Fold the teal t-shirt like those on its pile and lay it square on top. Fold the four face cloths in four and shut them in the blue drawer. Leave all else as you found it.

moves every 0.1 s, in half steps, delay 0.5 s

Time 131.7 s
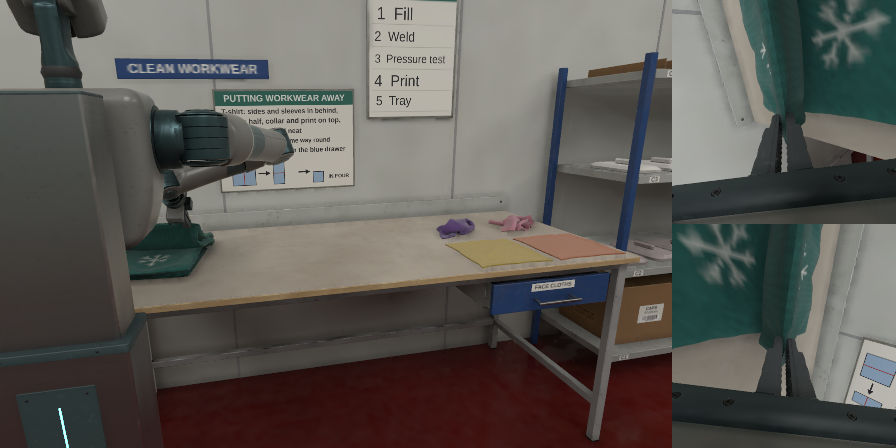C514 R368588597489563577493422562006e450522575 L312589590489563577507578438007e246507533

R509538440e473554490 L508538442e497586483
R509536440506500501500e474554488 L507538440506500501500
R509536440 L509534440506500501500e503576484
R510532445506500501500 L508532444506500501500e498584473
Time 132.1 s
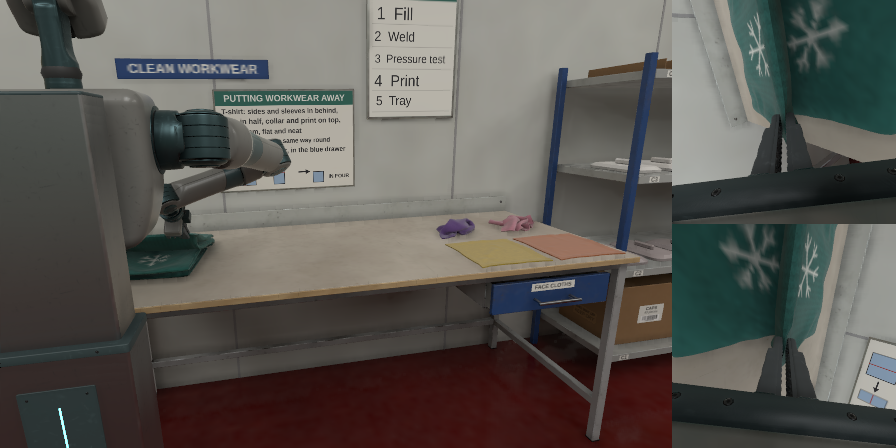C514 R369596587488560579493420560006e446531574 L313596580488560579507580440007e247517534

R509528451 L509528449e491586465
R504522460504502499500 L504522460504500501500e491572465
R504516470 L504516470e494554472
R502508482 L502508482
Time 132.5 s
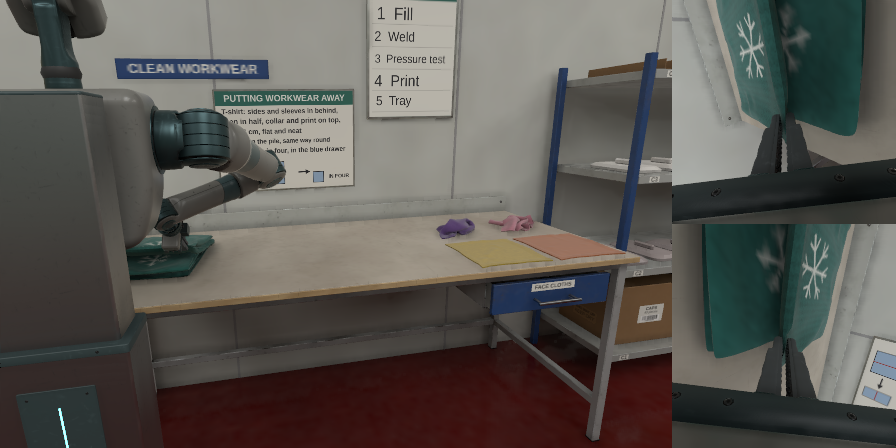C514 R370602578488558580494419558006e442540572 L314603571488558580506581442007e247530531

R502504490500500500500
hold
hold
hold
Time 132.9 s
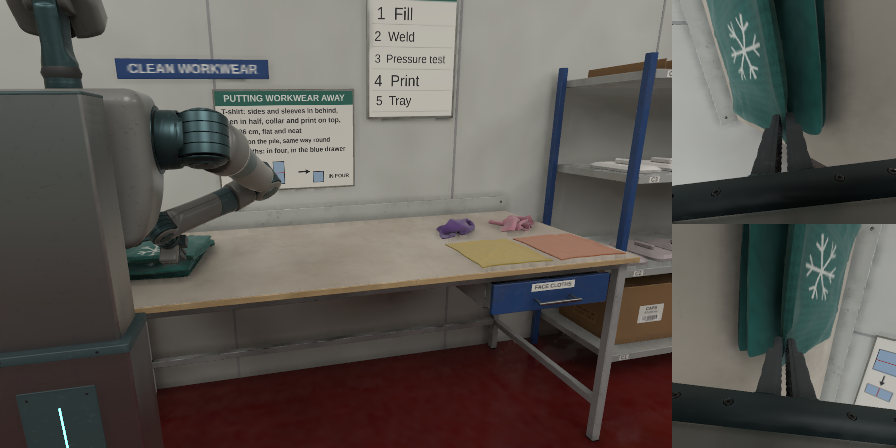C514 R371607570488556582494417556006e438548570 L316608563488556582506583444007e246543526

hold
hold
R502498498
L505500497
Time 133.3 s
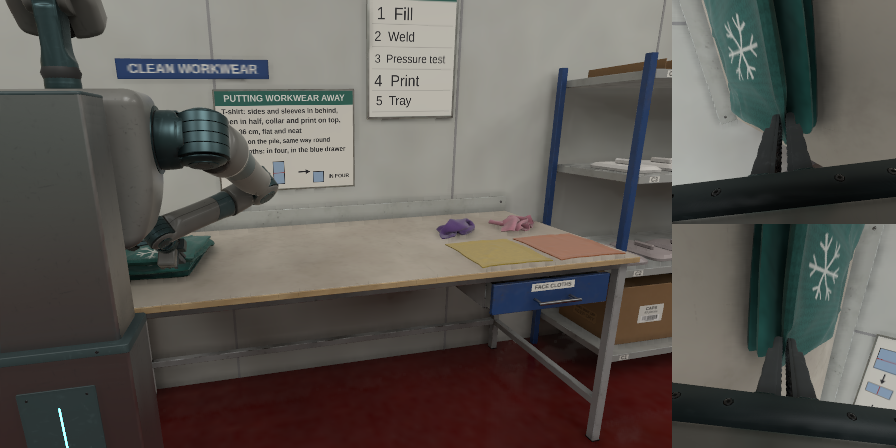C514 R371608568488556582494417556006e437549570 L316608561488556582506583444007e246545525

hold
hold
L500498498
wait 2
R501500496 L501500496
R500502492 L502500492
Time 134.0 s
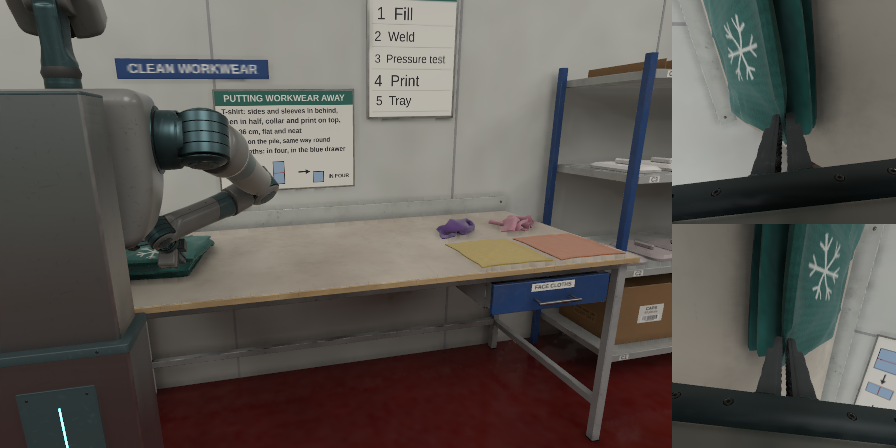C514 R371608568488556582494417556006e437548570 L316609561488556582506583444007e246546525

R500504490498500500500 L501502488498498500500
R501504488 L501502488
hold
L501500494498500500500
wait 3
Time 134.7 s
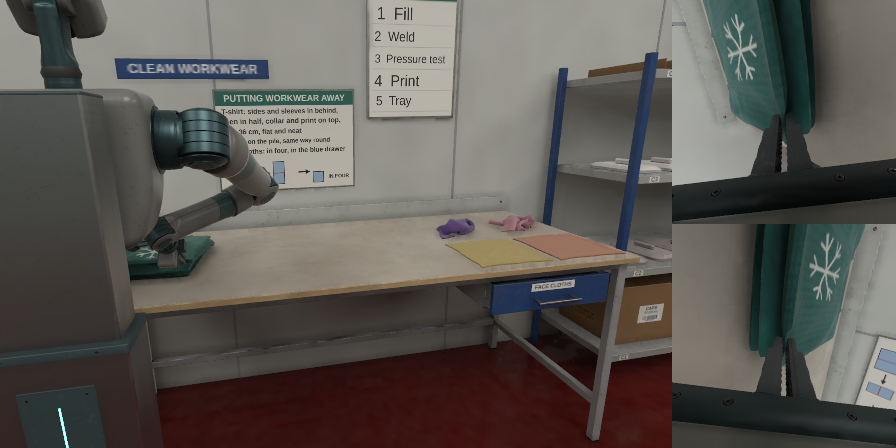C514 R371609567488556582494417556006e437549569 L316609560487556582506583444007e246546525

R500496500498498500510 L500496500498500500505
R500494502496498499511 L500494502496500499510
R500496502494498501500 L499492504
R499494504494500501509 L501492504496502499509
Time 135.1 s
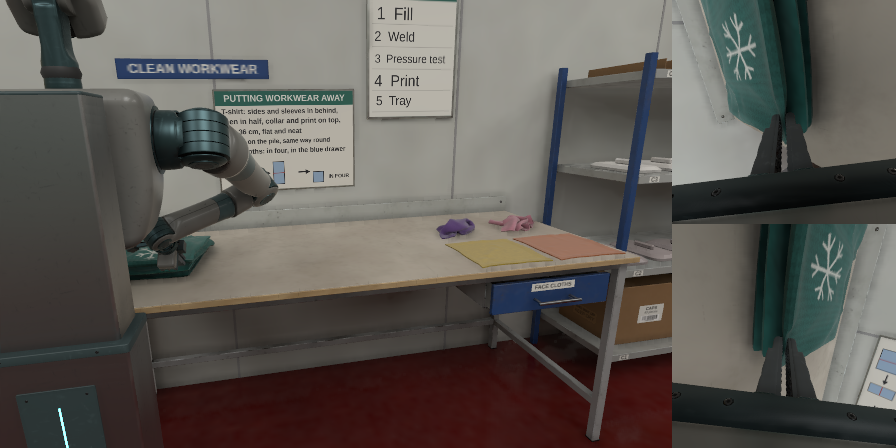C514 R371609567488557581494418556006e437550569 L316609560487557581507582443007e246546525

R499492504 L501492504496502499500
R499494504496500499500 L501494504494502499500
hold
hold
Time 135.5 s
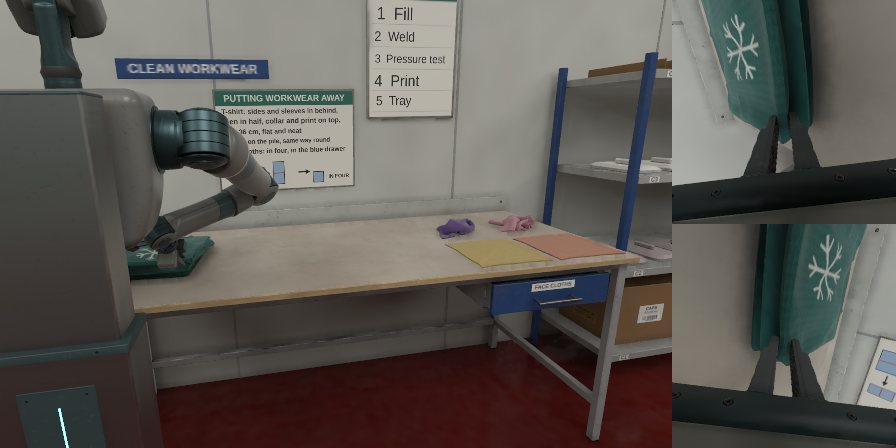C514 R371609567488558581493418557017e438548570 L316609560488558580507581442017e246545525

hold
hold
hold
hold
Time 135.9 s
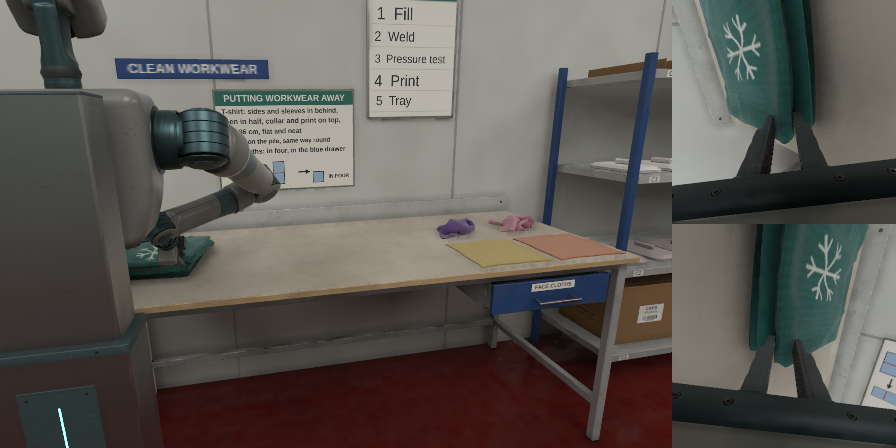C514 R371608568488560579493420560026e439547570 L316608561489560579507580440026e244543525

R500498498498500500500 L500498498
R502498492496500499500 L502498492496500499500
R503498486490500498503 L503498486490500498503
R505498475482500498503 L505498477482498496500
R507498469476500497500 L507496469476498497500
R508496465468500495500e517478506 L508496463470498496500e493466505
